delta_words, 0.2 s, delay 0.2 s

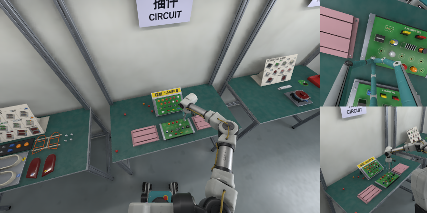R 232 1067 624, 0 100 0, -100 0 1, 0, tips 0 -6 201, 6 3 200, -5 3 200. Base. Camera 1881, 0 81 58, 100 0 0

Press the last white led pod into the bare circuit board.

R right 1 down 14t500507497i490495496m510494496 B500500500
